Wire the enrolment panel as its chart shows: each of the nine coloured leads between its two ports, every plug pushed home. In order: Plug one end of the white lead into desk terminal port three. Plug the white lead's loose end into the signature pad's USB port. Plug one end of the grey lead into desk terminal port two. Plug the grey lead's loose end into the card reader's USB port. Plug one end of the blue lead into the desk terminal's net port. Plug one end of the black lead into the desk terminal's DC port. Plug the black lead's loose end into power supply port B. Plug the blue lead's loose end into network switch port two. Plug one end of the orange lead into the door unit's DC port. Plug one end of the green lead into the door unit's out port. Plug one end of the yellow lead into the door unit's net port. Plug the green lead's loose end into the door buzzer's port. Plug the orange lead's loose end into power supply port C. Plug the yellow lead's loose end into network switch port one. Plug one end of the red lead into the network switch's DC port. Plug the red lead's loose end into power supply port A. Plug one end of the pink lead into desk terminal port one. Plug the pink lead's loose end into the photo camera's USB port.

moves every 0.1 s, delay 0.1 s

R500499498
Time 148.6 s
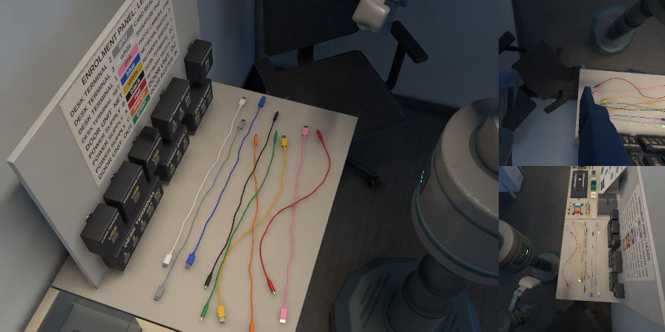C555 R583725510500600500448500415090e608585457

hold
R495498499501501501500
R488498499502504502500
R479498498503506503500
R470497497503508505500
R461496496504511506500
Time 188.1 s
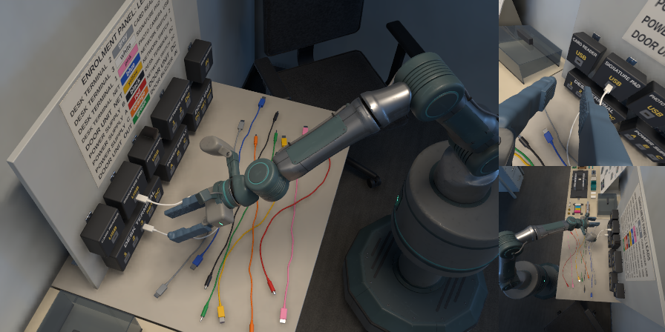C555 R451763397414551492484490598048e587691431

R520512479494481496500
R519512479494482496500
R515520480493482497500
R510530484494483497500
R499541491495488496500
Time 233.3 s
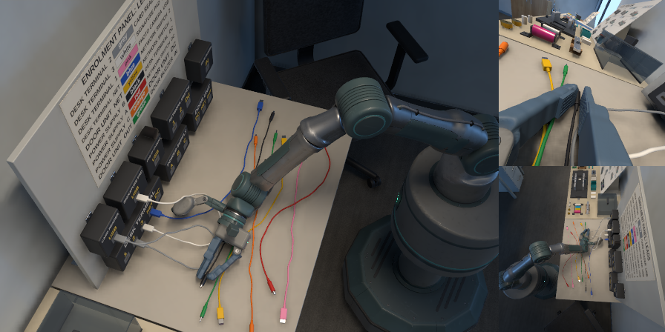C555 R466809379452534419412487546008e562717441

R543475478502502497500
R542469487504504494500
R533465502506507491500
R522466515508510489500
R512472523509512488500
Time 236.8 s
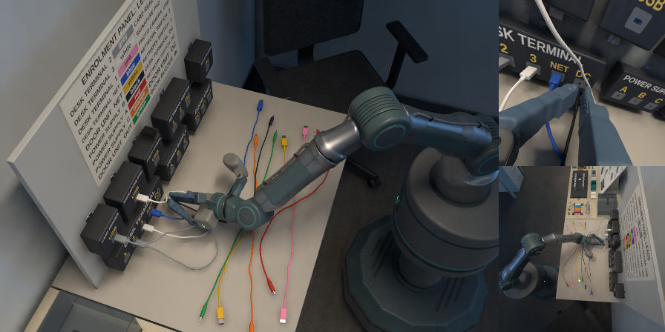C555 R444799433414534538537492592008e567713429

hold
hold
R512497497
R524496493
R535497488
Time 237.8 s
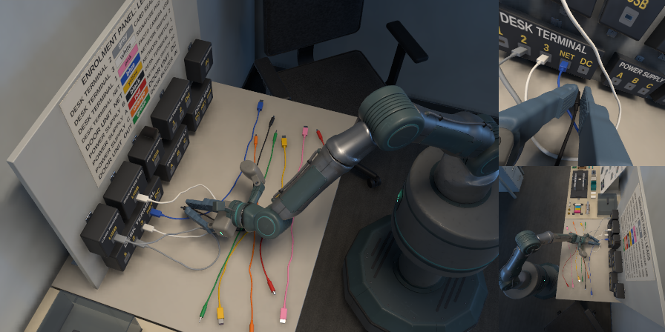C555 R454801429414534538537492592008e570710426

R480490509
R487489507
R494491505
R497495502
R499498500
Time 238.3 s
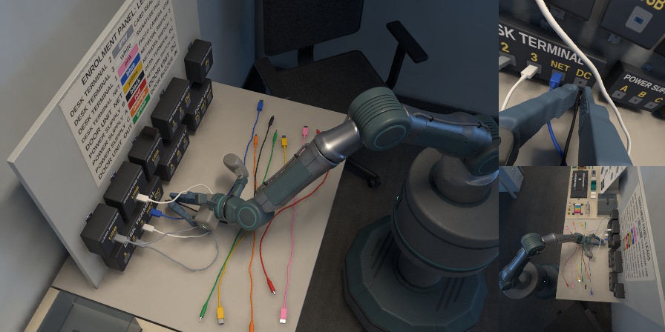C555 R444799433414535538537492592008e567713429

hold
hold
hold
R496497503500503500500
R492497505500505500500
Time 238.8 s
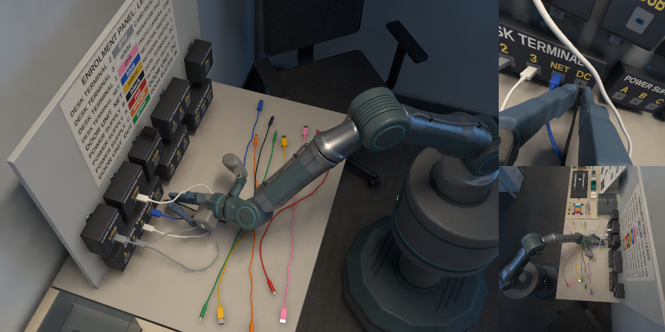C555 R443799433414534538537492592008e567713429

R491498505500505500500
R493499504
R494498503
R495497503
R494497503
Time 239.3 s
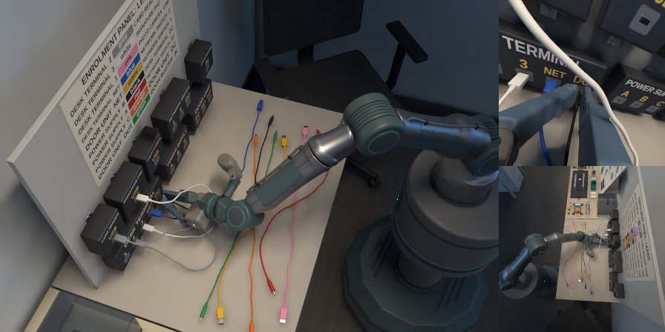C555 R439799435417535543543491590008e564717428

R493498503
R492498504
R490498505
hold
hold
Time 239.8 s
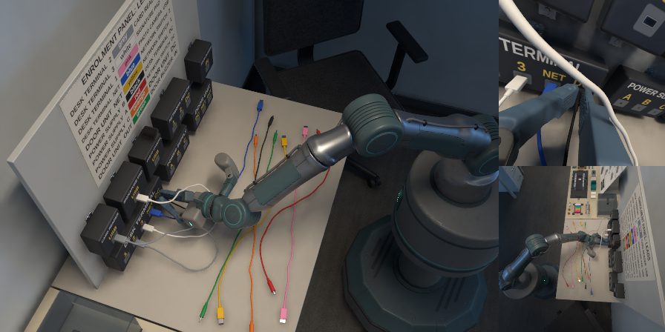C555 R437799436417536542542491590008e563718429

hold
R497498502
R500498501500500501510
R500498501500500501509
hold
hold
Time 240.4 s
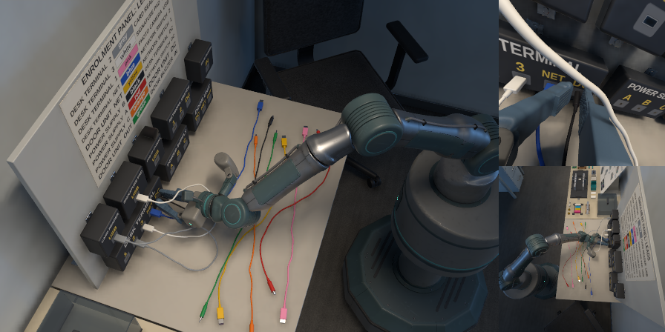C555 R437799436417535542542492590017e563718429

R504496500
R512490497
R522483493501499499500
R537483488501498496500
R547487485502497494500
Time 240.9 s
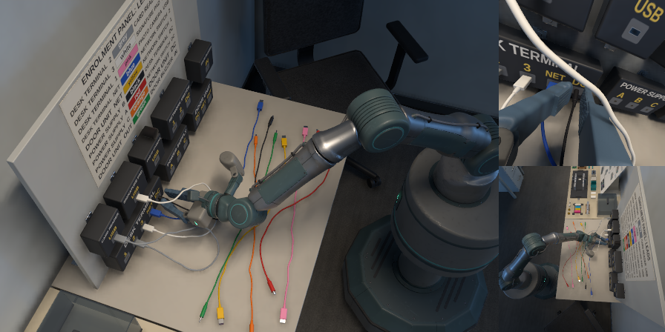C555 R443795434416535542541490591017e566714429

R552487483502496494500
R551484482502496495500
R549476484501497497500
R545469486500498499500
R539460490498501502500
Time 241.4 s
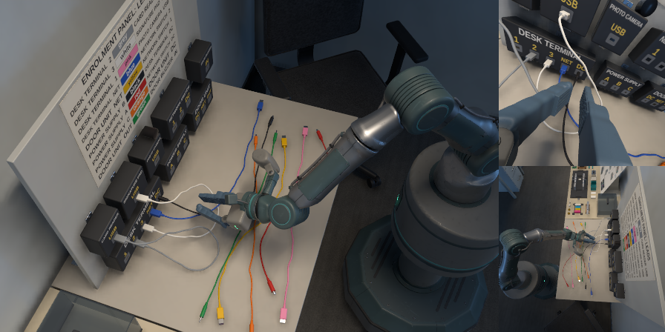C555 R468786425417541537534485593017e583696427

R533458498497504504500
R529469516497510504500
R527485536498516502500
R524499548499519501500
R521507551500520500500
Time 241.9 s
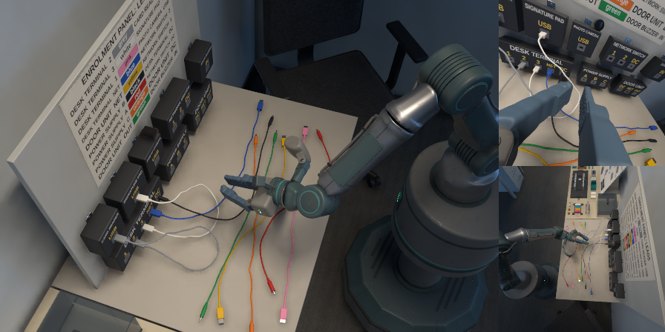C555 R483773432421538548548491587017e598684430

R520511552500521499500
R519512550501521499500
R519512549501521499500
R519512547501520499519
R519511546501520500500
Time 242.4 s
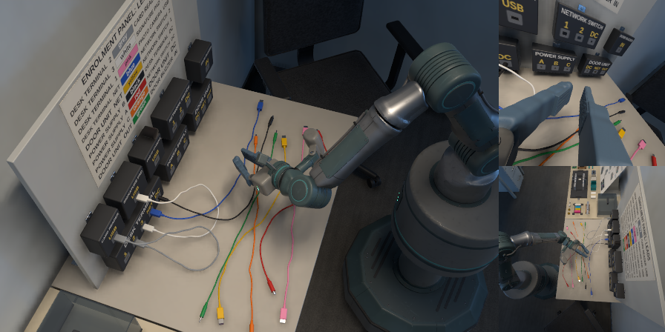C555 R493779456443538572575489565017e594686433

R519511544501520500500
R518511542501521499500
R517510541501521499500
R517509540502520500500
R518509539502520500500
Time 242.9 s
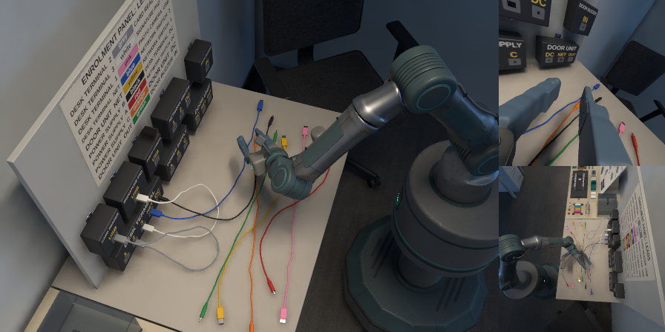C555 R502784478472537588593488535036e585691436

R517508537501520501500
R517509536501520501500
R517509535501519500500
R516509534501519500500
R516509533501519501500
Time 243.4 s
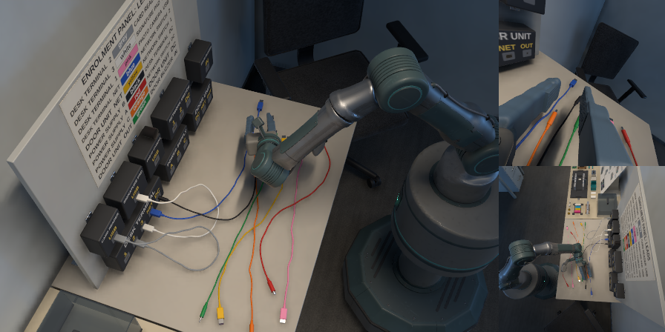C555 R511790496504535593599488501036e576699443

R515512532501519501500
R514515528500518500500
R511519522500516499500
R508520512500510498500
R504519504501505498500
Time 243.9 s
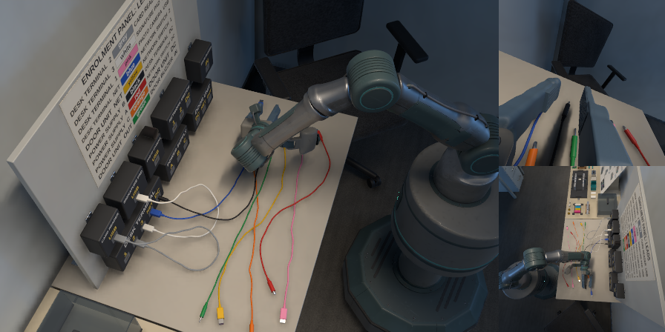C555 R517798510533535588594488470036e566709452

R502511500501502499500
hold
hold
hold
R498505501499501500479
R495511501
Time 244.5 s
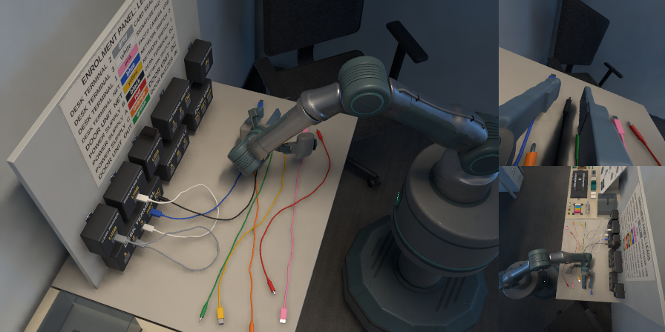C555 R518802510536533587593486467036e562714453

R495513501500501500500
R498509501
R500507501
R501506501
R501506500
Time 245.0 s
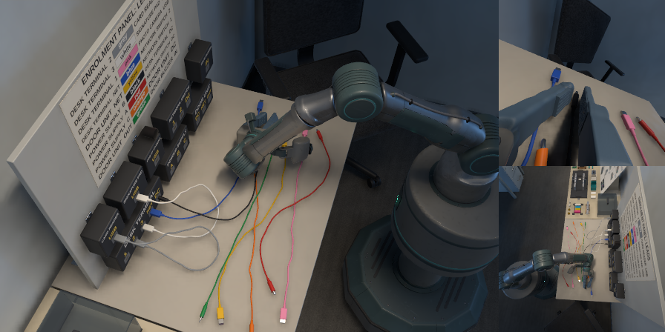C555 R516808511537534587593486466015e559719454

R501505500
R501504500
hold
hold
R502504500499500499485
hold
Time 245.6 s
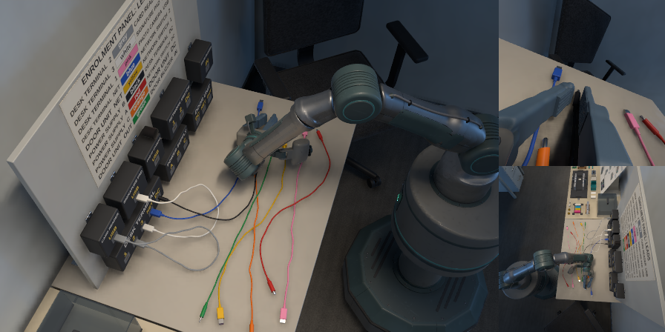C555 R515809511537533587593487466014e559721454

hold
hold
hold
hold
R503496499499499500500
